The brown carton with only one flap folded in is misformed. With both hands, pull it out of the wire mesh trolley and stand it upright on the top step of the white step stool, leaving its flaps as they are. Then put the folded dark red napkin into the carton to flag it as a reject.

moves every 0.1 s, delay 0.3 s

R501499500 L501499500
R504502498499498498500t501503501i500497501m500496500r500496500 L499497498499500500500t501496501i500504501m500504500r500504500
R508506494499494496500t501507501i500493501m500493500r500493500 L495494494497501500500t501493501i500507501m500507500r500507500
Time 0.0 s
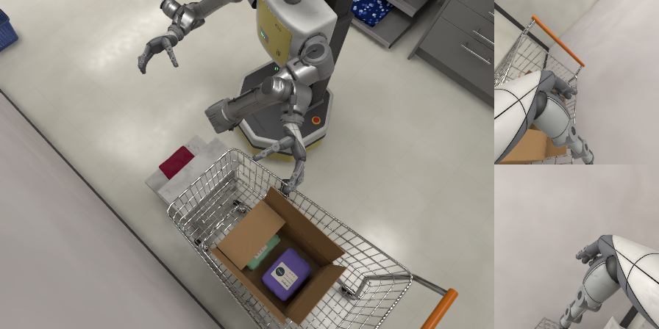C570 R426778450511500401401506489104t509490633i525612635m507613635r489613631e441840562 L524736332430513430429474566104t509510633i525388635m506387635r489387631e486786403

R512510490497490492500t502510500i500490500m500490500r500490500 L489490488495502500500t501491500i500509500m500510500r500510500
R516511487494486489500t502510500i500490499m500490500r500490500 L484486483494502500500t502490500i500510500m500510500r500510500
R521509485490483485500t501509500i500491499m500489500r500490500 L479482479492503501500t502490500i500510500m500511500r500510500
R524504485486481481500t501509500i500491500m500489500r500490500 L473478476489504502500t502490500i500510500m500511500r500510500
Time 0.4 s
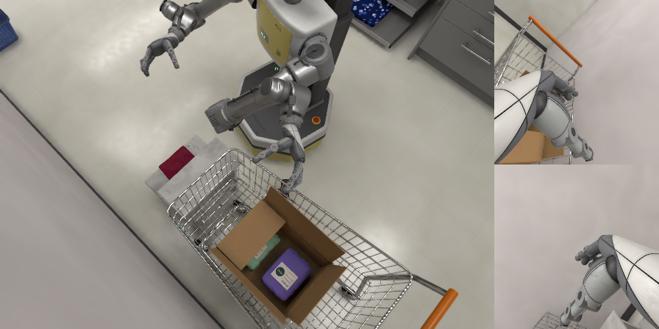C570 R429780447519497402403512481091t510498634i525604636m507605635r489606631e443841562 L522734330429511430430477568091t510502634i525396636m506395635r489394631e486787403

R523499487484481478500t502510500i500491500m500489500r500490500 L469475475488504503500t502490500i500510500m500511500r500511500
R519494490483483477500t502510500i500490500m500490500r500489500 L466475476488505504500t502490500i500510500m500510500r500511500
R515489492482484475500t502510500i500490500m500490500r500489500 L465474479487505506500t502490500i500510500m500510500r500511500
R513487493483485474500t502510500i500489500m500490500r500489500 L465474480487505507500t502491500i500510500m500510500r500510500
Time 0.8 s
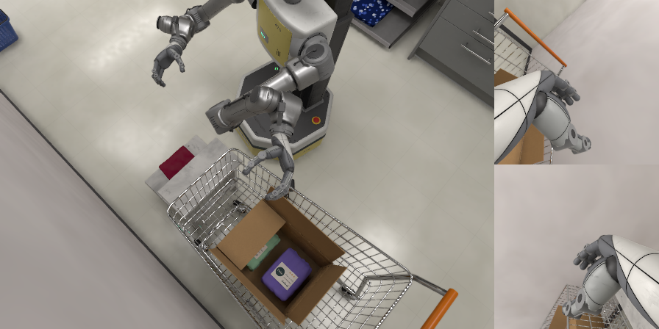C570 R439781441539472412417530454066t512509634i525592635m506591635r489592631e448846561 L511725320425501433434485574065t512490634i525409636m506409635r489408631e487788403

R511487494485485474500t502509500i500489500m500489500r500490500e515513481 L464474482487505507500t501491500i500510500m500511500r500510500
R510486494486484473500t501509500i500489500m500489500r500490500e518513477 L464473484487505508500t501491500m500510500
R507487493488484472500t502509500i500495500m500495500r500495500 L463473487487505510500t501492500i500507499m500505500r500505500
R507488492489483472500t501504500i500495500m500495500r500495500 L463471488487505511500t500497500m500503500r500504500
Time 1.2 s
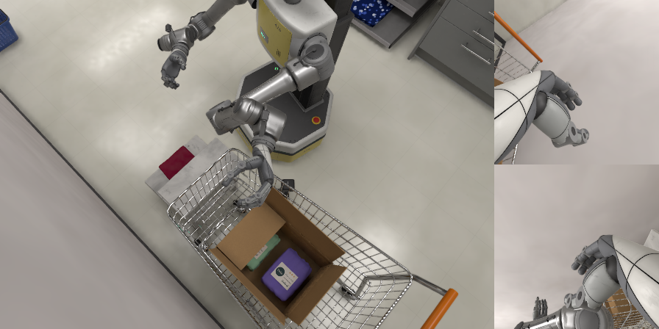C570 R445775439540439432444542429040t514522634i525578635m506578635r489578631e454852555 L495713311421484441441494580039t514478634i525422636m506422635r489422631e487789403

R507489491491483472500t500503500 L464470490486505511500t500497500i500503500
R508490490493482473500t500499500i500499500m500499500 L465468492486505512500t500494498i500504499m500503499r500502500
R508491488495481473500t501509498i500495499m500497499e503500482 L466465494485506513500t500499500i500501500m500501500
R509492487497480473500t500501500i500499500m500499500e495497488 L468462496484506513500t500497500i500502500m500501500
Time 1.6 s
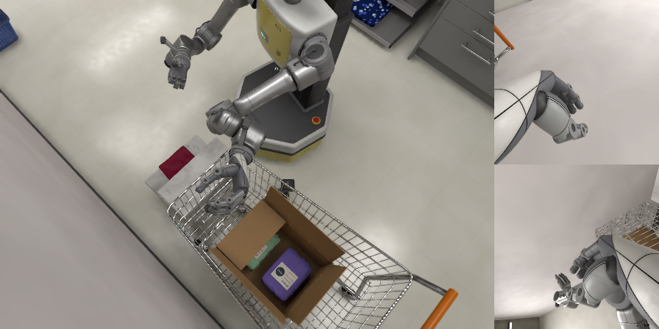C570 R447770436524416451482546413025t515529634i525570635m506570636r489571631e462856544 L479701305421463452447502585026t515471634i525429635m506429635r489428631e487788403

R510495486499480473500t500502500i500499500m500499500e490494491 L471460497482505511500t500491498i499505499m500503499
R511497484501479474500t500508498i499496499m500498499e493495490 L475458498479504509500t500499500i500500501m501500500
R513498483503479474500t500500501i500501500m500501500 L479459497476503503500t499504501i500497501m500499501
R515500482504478474500 L483464494474500495500m500498501
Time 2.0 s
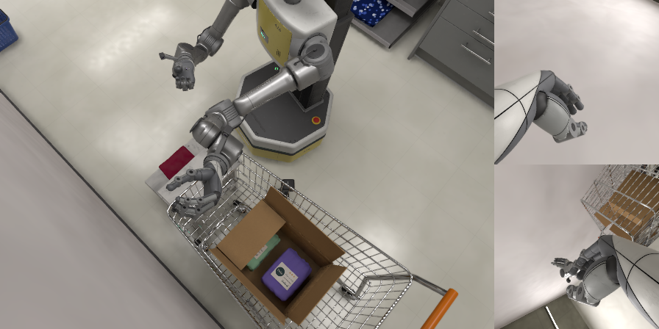C570 R449767431502409458525541412020t516532634i525568635m506568635r489570631e462856538 L466685303425441469453513587018t516465633i524432635m506431635r489429631e487782400

R516502482506478475500t499495501 L489478488476497487500
R517503482508478476500 L493493482479494481500
R518505482509479476500 L496508477483492477500
R518506482510479475500 L500517473486490474500
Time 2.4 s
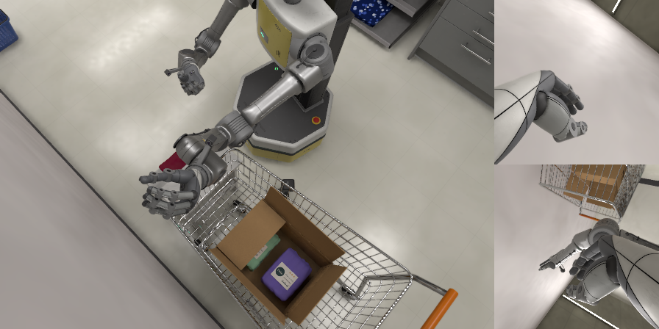C570 R454767423482415450564529429020t516533634i525569635m506569635r489570631e459853534 L457671301422438491456544578023t515469634i525430636m507430636r489429631e502778380

R518506482510479476500 L503525470488489473500
R517506482511480476500 L504529469490489473500
R517506482512480476500 L505533470491489474500
R516507482513481475500 L506534472492490474500
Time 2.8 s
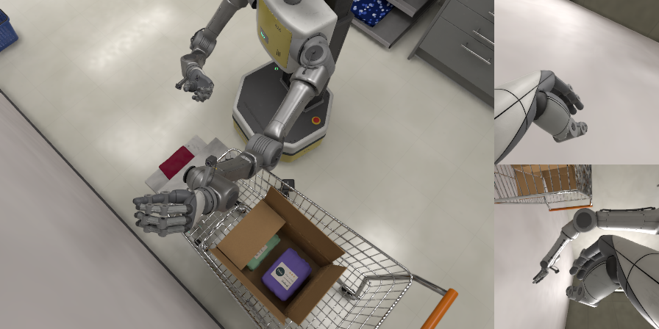C570 R461771414473432432589509456021t516532634i525569635m506569635r489570631e454849531 L455679290406466489467572560024t515469634i525429636m507430636r489429631e528775362

R516507482514482475500 L508535473493491475500
R517506482514482475500 L511536474495491476500
R516505481515483475500 L513537475496491477500
R516505480516484475500 L515536476496492478500
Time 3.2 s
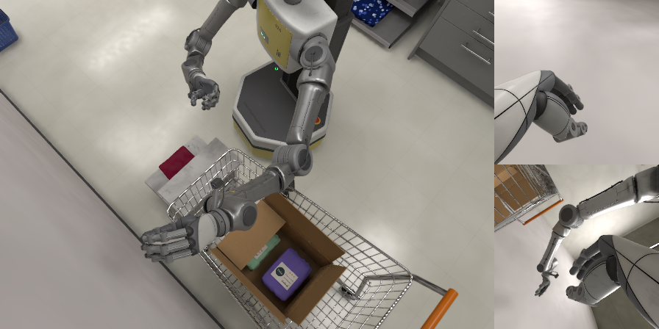C570 R468775405474457413596481481021t516532634i525569635m506569635r489570631e449844526 L457695277403499477488587548024t515469634i525429636m507430636r489429631e548767355

R516504480517485475500 L517536477496493479500e522482499
R516504480517486475500 L518536478497493479500e516483500
R515503479518487475500 L519536479498493480500e515484501
R515503479518487474500 L521535480498493480500e512483501
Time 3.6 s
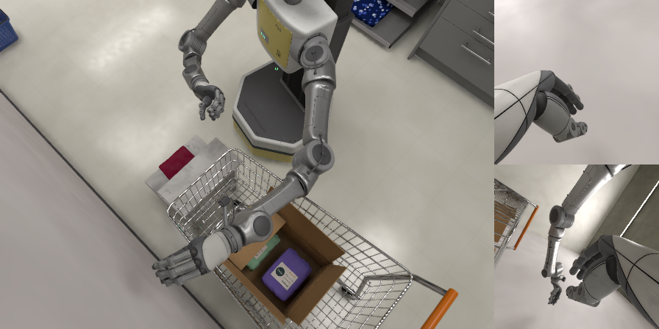C570 R475779396486486402586450495021t516532634i525569635m506569635r489570631e444837520 L463711265410526466510590543024t515469634i525429636m507430636r489429631e560760353

R516502479519488474500 L523535481498493480500
R516501478520489475500 L524535483499494481500
R516501477521491476500 L525535484499494481500
R516500476521492476500 L526534485499494481500
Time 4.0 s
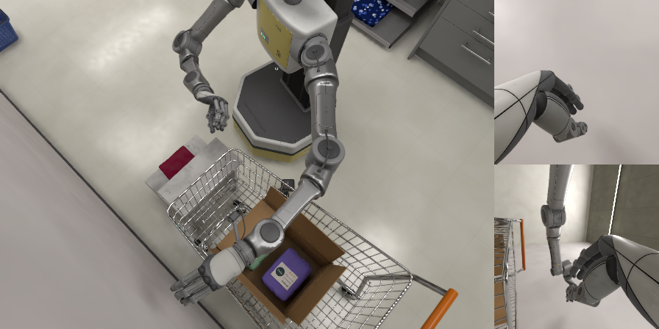C570 R483782386506515401563423492021t516532634i525569635m506569635r489570631e440829512 L472728256425549456530585543024t515469634i525429636m507430636r489429631e567753353

R516500476522493476500 L527533486500495481500
R518499476523494476500 L528534487500495481500
R518498476523496476500 L529534489500495481500
R519498475524498476500 L530533490500495480500
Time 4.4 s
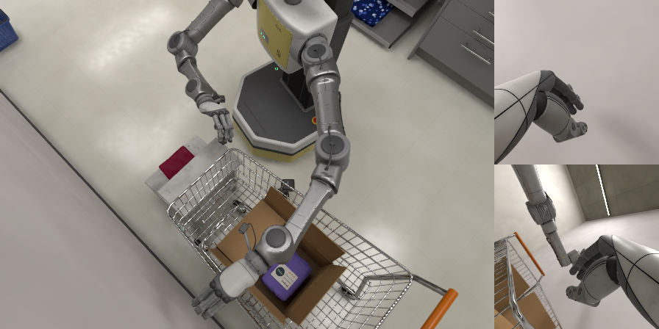C570 R490783376528539412536411471021t516532634i525569635m506569635r489570631e437818502 L483744248444566450548575546024t515469634i525429636m507430636r489429631e571749354

R520498475525499477500e505467471 L531531491500496480500
R521498476525500478500e506465471 L531531493501496480500
R523498476525502479500 L532532494501496479500
R524498477526504480500 L533531495501496479500
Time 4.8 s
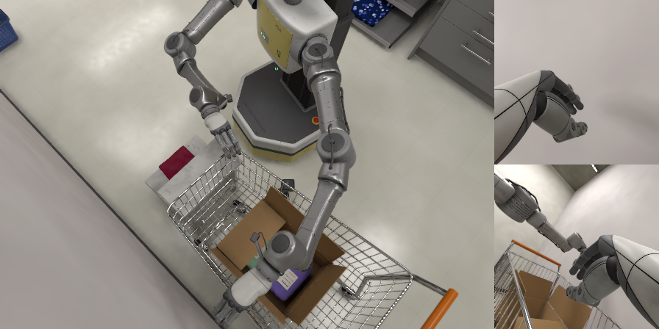C570 R499784366549554431507419441021t516532634i525569635m506569635r489570631e438805490 L497759243468578447563559549024t515469634i525429636m507430636r489429631e573746355

R526498478527505481500 L535529497501497478500
R528499480527506482500 L537527499501497477500
R528500483525507484500e523473473 L535523501501497478500
R525500488522508487500e519470478 L531517502501498480500e495502499
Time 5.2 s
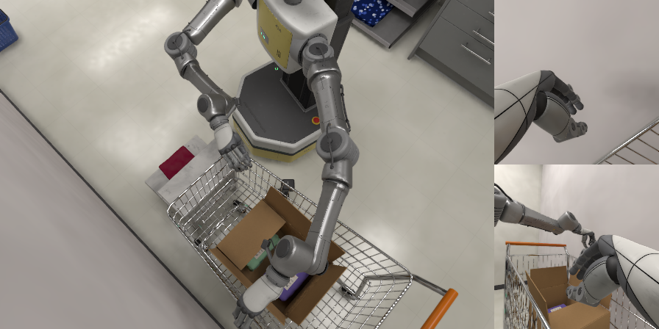C570 R510785356564560452484449416021t516532634i525569635m506569635r489570631e444792479 L512773240495585447575538554024t515469634i525429636m507430636r489429631e574745355

R519500492517507491500e514468484 L524511503501499484500e495506498
R514500495512505494500e510470488 L519507503501499488500
R509499498507503497500e507479492 L512503503501499492500
R504499500503502499500e504489496
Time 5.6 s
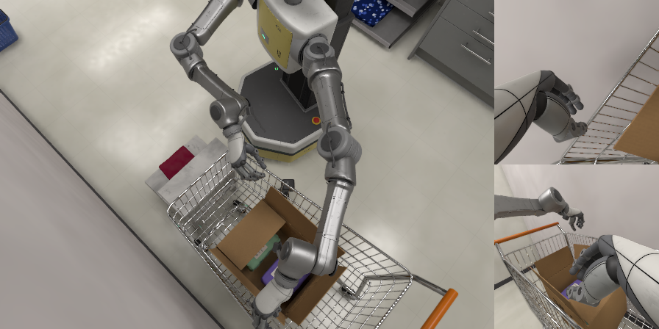C570 R521785351572560465469483407021t516532634i525569635m506569635r489570631e451780470 L526781239521583449581515556024t515469634i525429636m507430636r489429631e574744356

L501498503
L500498503
hold
hold
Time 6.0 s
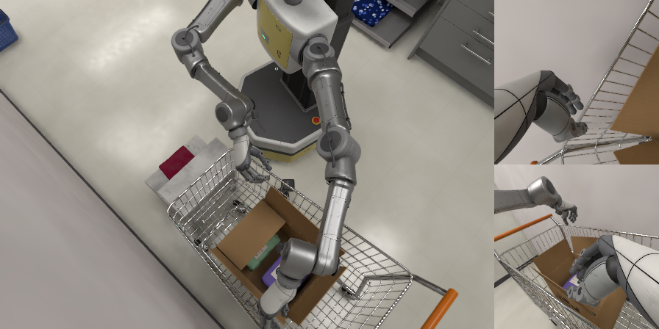C570 R523786350573560467465490407021t516532634i525569635m506569635r489570631e452774468 L529783239527582450582508557024t515469634i525429636m507430636r489429631e574743356

R501498502 L500498503
L500497505
R501498503 L500496505
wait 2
R500499501
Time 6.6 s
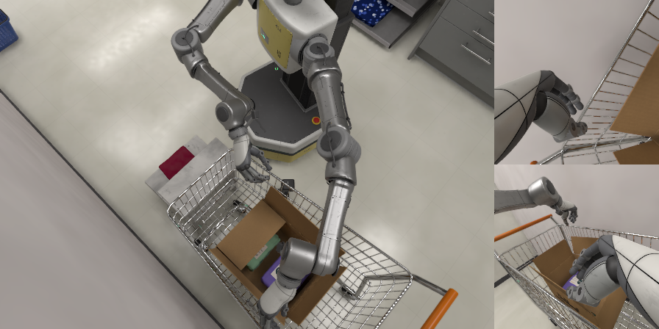C570 R523785350573560467465490407021t516532634i525569635m506569635r489570631e452774468 L529782240527582450582508557024t515469634i525429636m507430636r489429631e574742356

L501499503
R501501501 L501501503
R501507502e502509499 L501507503e497513499
R500516502e502518499 L500516503e497522499
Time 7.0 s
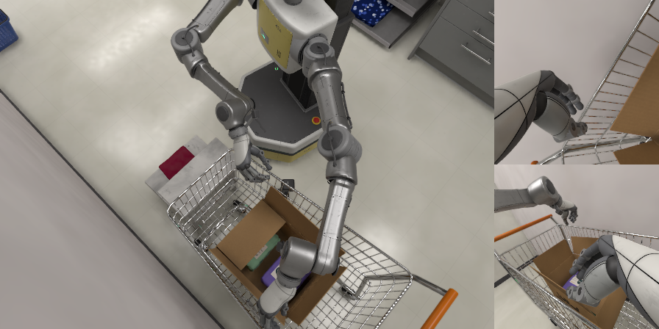C570 R523785350573560467465490407021t516532634i525569635m506569635r489570631e452774468 L529782240527582450582508557024t515469634i525429636m507430636r489429631e574742356

R500523501e502523499 L500523502e497527499
R500525501e502524499 L500524502e497526498
R501522502e502522499 L501520503e497525499
R501516502e502518498 L501514503e496524499
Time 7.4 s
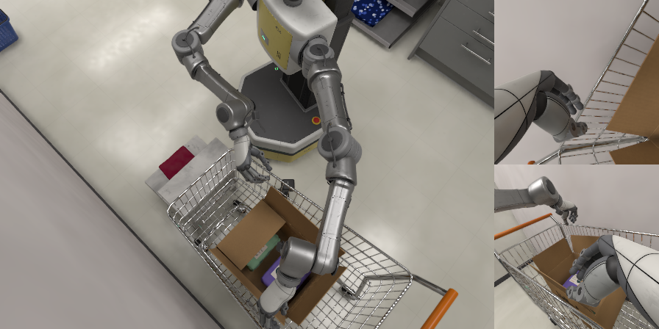C570 R523790350573560467465490407021t516532634i525569635m506569635r489570631e452780468 L529788240527582450582508557024t515469634i525429636m507430636r489429631e575748356

R500507501e502510498 L500506503e495518499
R500501501
hold
hold
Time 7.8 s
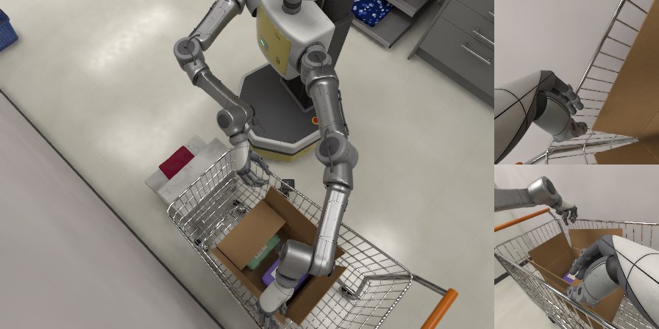C570 R523799350573560467465490407021t516532634i525569635m506569635r489570631e452788468 L529796240527582450582508557024t515469634i525429636m507430636r489429631e575756356

L501500502
hold
R499501498 L500503501499500499500
R498503494499500499500e504495497 L498509500498500498500
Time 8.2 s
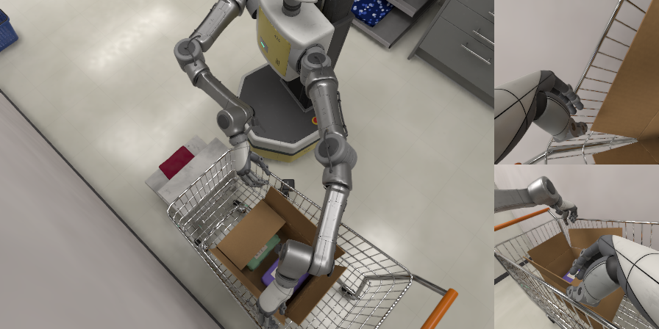C570 R523799350573560467465490407021t516532634i525569635m506569635r489570631e452788468 L529796240527582450582508557024t515469634i525429636m507430636r489429631e574756356

R500508491e506492496 L499515500497500497500
R502513489e510491492 L500518502497501497500
R508514490e513492491 L502519504498501497500
R511513491e515495490 L503520506499500498500
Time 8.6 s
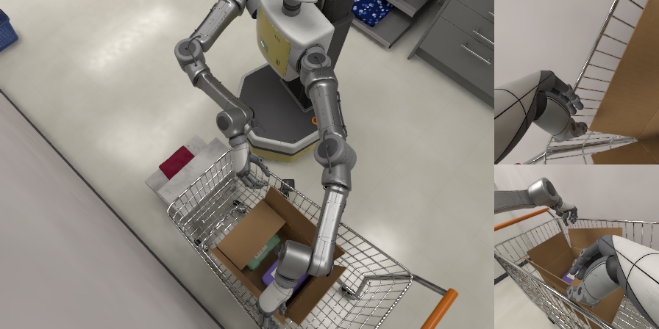C570 R523800348573559466465490407021t516532634i525569635m506569635r489570631e453786467 L529799239528581448582508557024t515469634i525429636m507430636r489429631e574758356

R510511492e515495491 L504518506499500499500e505507498
R508510492e515495490 L504515507
R505510492e514497491 L505514507
R504508492 L504510507
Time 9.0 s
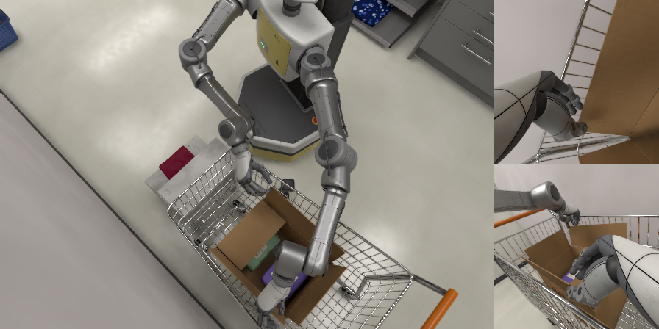C570 R526806343573559467466490407021t516532634i525569635m506569635r489570631e458783464 L529808240531578446582506556024t515469634i525429636m507430636r489429631e577758355

R502507494 L504507506
R502503496 L502503504
R501501499e506504496
Re504505497 L501500503
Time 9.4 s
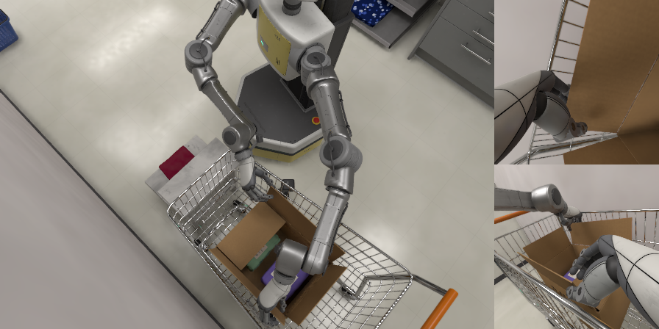C570 R528811339573559466466490407021t515532634i525569635m506569635r489570631e463783462 L531814242531578446583506556024t515469634i525429636m507430636r489429631e580758356

Rt500501500
Rm500499500r500499500 Lt500498500i500501500m500502500r500501500
Rt500501500i500496500m500496500r500495500 Lt501495500m500505500r500505500
Rt500500501m500495500r500495500 L500498502t501494500m500506500
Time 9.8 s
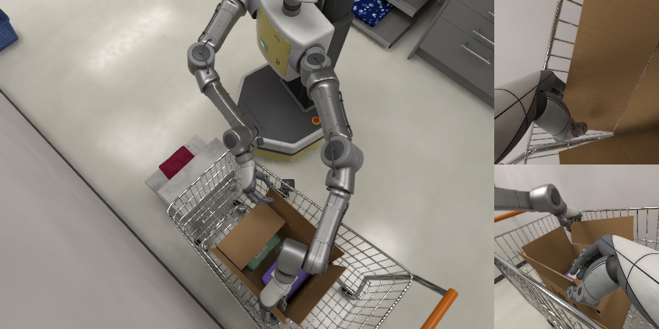C570 R528811338573559466465490407021t515531634i525569635m506569635r489570631e464784461 L532814242531578446583506556024t515469634i524429636m507430636r489429631e580758356

Rt500499500i500496500m500495500r500495500 Lt501495500m500506500r500505500
Rt500500499i500496500m500495500r500495500 Lt501496500m500506500r500505500
Rt500500499i500496500m500495500r500495500 Lt501496500m500501499r500505500
Ri500495500m500495500r500495500 Lt501496500r500505500
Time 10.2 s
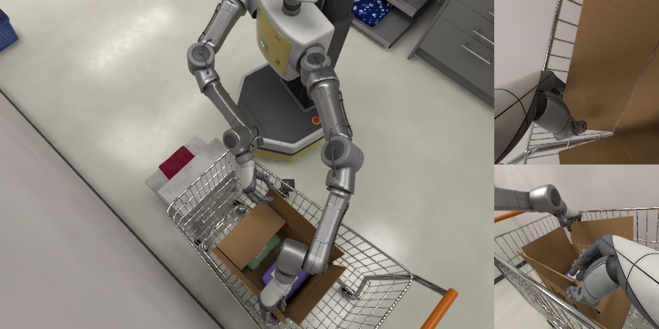C570 R528811338573559466465490407018t515531635i525565635m506565635r489565631e464785461 L532814242531578446583506556016t516464634i524430636m507435636r489433631e580758356

Ri500495500m500495500r500494500 Lt501496500r500505500
Ri500495500m500495500 Lt501496500r500501500
Rm500499500 Lt501496500r500499500
Rt501509498i499496498m500498498 Lt500497499i500503499
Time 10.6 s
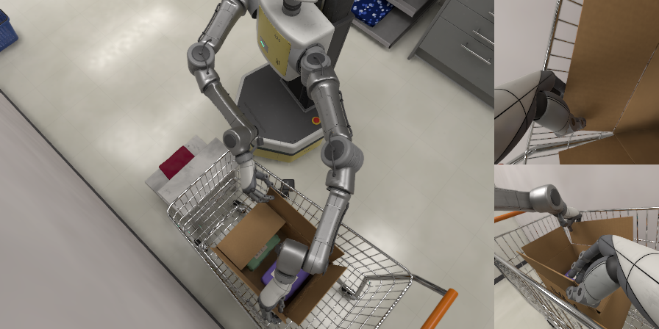C570 R528811338573559466465490407012t515531634i525560635m506559635r489559632e464785461 L532814242531578446583506556010t517459634i524430636m507437635r489439632e580758356

Rt500501501i500499500m500499500 Lt502483492i499512496m500505498r500501499
Rt500503500i500499500m500499500r500499500 Lt504470484i498519493m499509496r500503498
Rt501517495i498491496m500496498r500496500 Lt504466480i498519492m499510495r500505498
Rt504533486i496481491m499490495 Lt504468482i498515494r500507497
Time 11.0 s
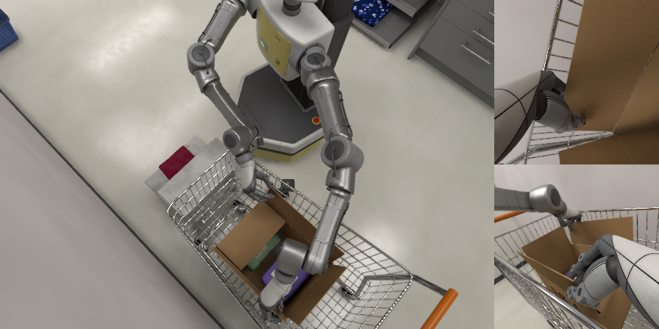C570 R528811338573559466465490407004t516534633i524555634m506555634r489555632e464785461 L532814242531578446583506556005t518456634i524432635m507437635r489439632e580758356

R501499502t504537482i495479489m499489494 Lt503469483
Rt504535483i496478489 Lt503469483
R501499502500499500500t504535483i495478489 Lt503469482
Rt504535483 Lt503469482
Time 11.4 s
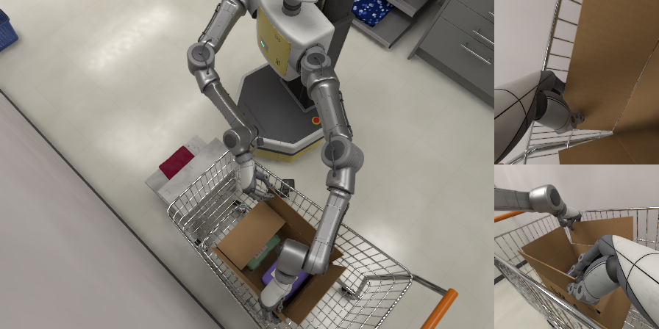C570 R528811338573559466465490407000t517538633i524554635m506552633r489552632e464785461 L532815242531578446583506556000t518451632i524438633m506438634r489438631e580758356

Rt504535483 Lt503469482
Rt504535483 Lt503469482
Rt504536483 Lt503469482
R502498502t503536483 L500496502t503470482
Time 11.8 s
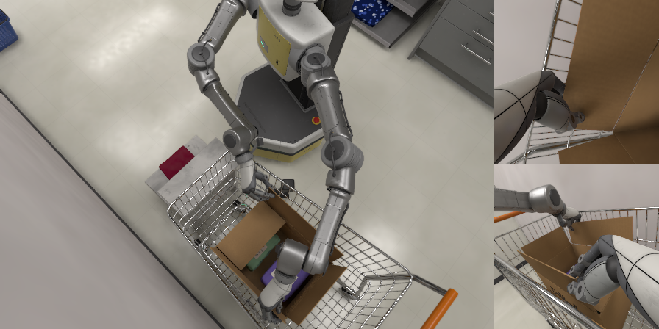C570 R528811338573559466465490407000t517538633i525554635m506551633r489551632e464785461 L532815242531578446583506556000t518451632i523438634m506438634r489438631e580758356

R502495502t503535483 L500493502t503470482
R502490503t503535483e503487498 L500489503t503470483e497496499
R501485504t503535483e502482499 L499483503t502470483e496491499
R501479505t503535483e502478499 L499476504t502469483i499516493m500510496e496487498
R500474505t503535483e502473499 L499472504t502469483e496485498
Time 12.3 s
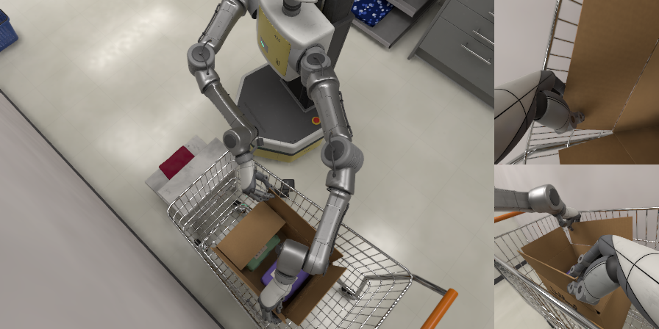C570 R528811338573559466465490407000t517538633i525554635m506551633r489551632e464784461 L532814242531579446583505556000t518451632i523438634m506438634r489439631e580757356

R501472505t503535483e502470498 L500469504t502469483i498517493e496482499
R501472505t503536483e502470499 L500469504t502470483m499511494e496482499
R501475505t503536483e503472498 L499470504t502470483e496484499
R501478504t503536483e503475498 L500475504t502470483e496486498
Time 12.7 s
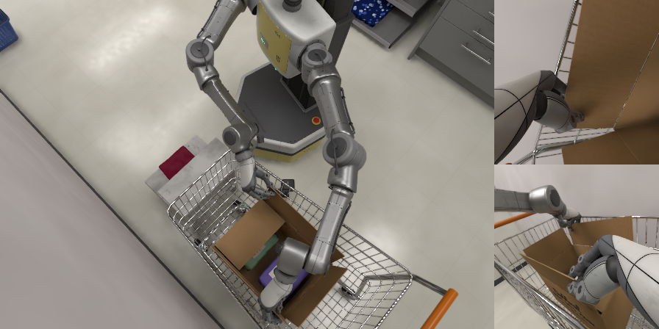C570 R528802338573559466465489407000t516537633i525553635m506551633r489551632e463776461 L532806242531578446583506556000t519450632i524437634m506438635r489439631e580749356

R501480504t503536483e503476498 L500477503t502470483i499518492e496487498
R501478504t503536483e503474498 L500476503t502470483e496485498
R501475505t503536483e503471498 L500472504t501470483e496483498
R501476505t503536483e503472498 L500473505t501470483e496483498
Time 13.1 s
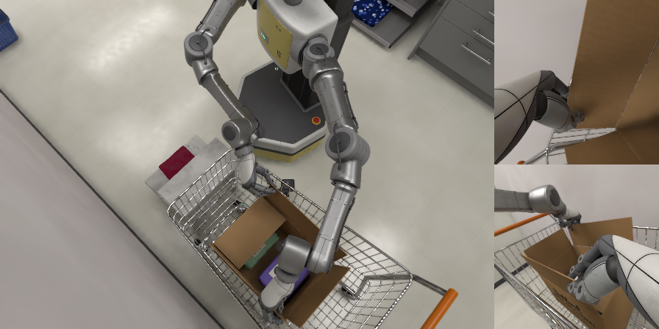C570 R528793338573559466465489407000t516537633i525553635m506551633r489551632e463768461 L532797242531578446583506556000t519450632i524437634m505438635r489439631e580741356

R501476505t502536483e503472498 L500473505t501470483e496484498
R501477505t502536483e503473498 L500475504t501471483e495485498
R501479505t502536483e503475498 L500476504t501471483e495486498
R502480505t502535482e504476498 L500476504t501471484e496487498
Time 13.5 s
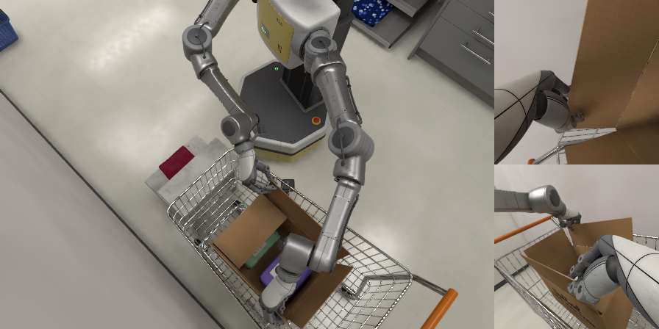C570 R528785338573559466465489407000t516537633i525553635m506551633r489551632e463759461 L532788242531578446583506556000t519451632i526438634m505438635r489439631e580733356

R502478505t502535483e504474498 L500475504t501471484e496486498
R501477505t502535483e504473498 L500474504t501471484e495485498
R501478505t502535483i494478488e503474498 L500476505t501471484r500506498e495486498
R501480505t502535483e504476498 L499478505t501471484e495488498
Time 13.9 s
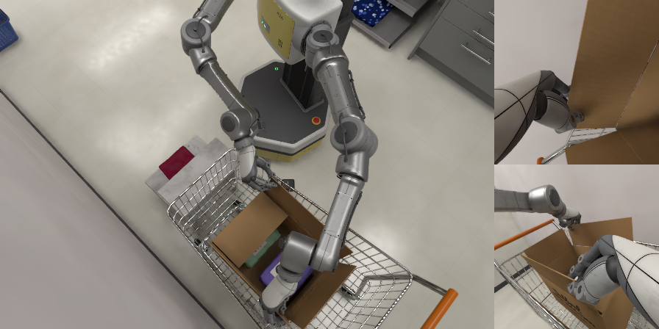C570 R528777338573559466465490407000t516537633i525553635m506551633r489551632e463751461 L532780242531578446583506556000t519451632i526438634m505439635r489439631e580725356

R501481505t502535483e504476498 L500479504t501471484m500511494e496488498
R501478505t502535483e504473498 L500475504t501471484e496485498
R502475505t502535483e504471498 L500472504t501471484e496483498
R502473505t502535483e504470498 L500470505t501471484i496518491e495482498
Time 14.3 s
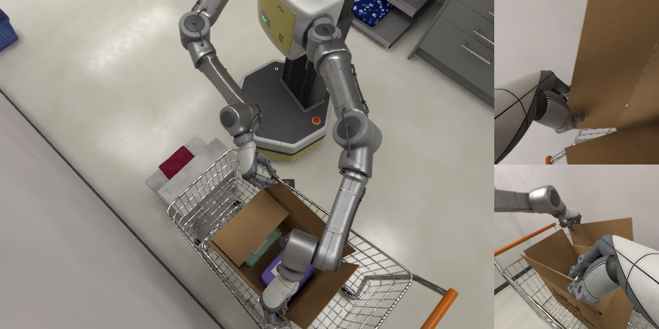C570 R528769338573559466465490407000t516537633i525553635m506551633r489551632e463744461 L532773242531578446583506556000t519451632i526438634m505439635r489439631e580717356

R502475505t502535483e504471498 L500472505t501471484e495483498
R501477505t501535483e504472498 L500474505t501471484m500512494e495484498
R501477505t501535483e503473498 L500475505t500471484e495485498
R501479505t501535483e503474498 L500476505t500471484e495487498
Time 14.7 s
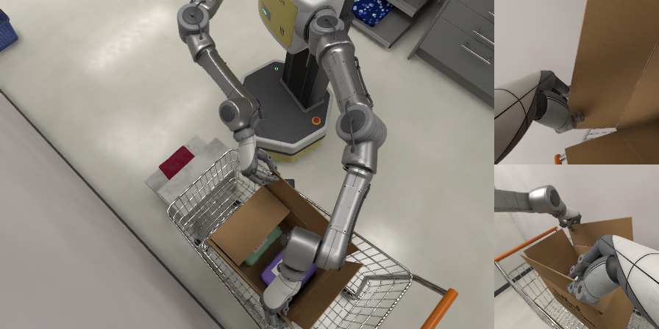C570 R528760338573559466465489407000t516537633i525553635m506551633r489551632e463735461 L532763242531578446583506556000t519451632i524438634m505439635r489439631e580708356

R501480505t501535483e504476498 L500477505t500471484e496489497
R501480505t501535483e504475498 L500476504t500471484e495487497
R502477505t501535483e504472498 L500474504t500471484e495484498
R502475506t501535483e504471498 L500472505t500471484e495483498
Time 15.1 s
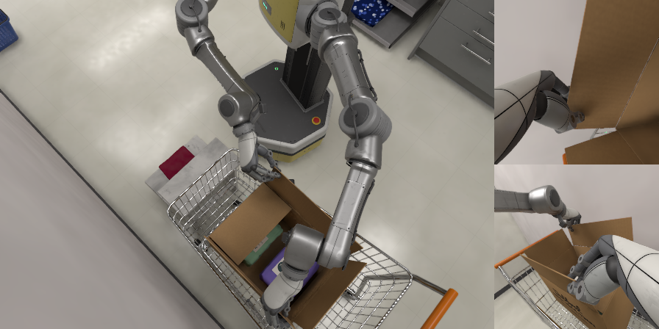C570 R528753338573559466465489407000t516537633i525553635m506551633r489551632e463727461 L532756242531578446583506556000t518451632i523438634m506439635r488439631e581700356

R502474506t501535483e503471498 L500472505t500471484e495484498
R501475506t501535483e504471498 L500472505t500471484e495484498
R501476505t501535483e504471498 L500474505t499471484e495484498
R501476505t501535483e504471498 L500473505t499471484e495484498
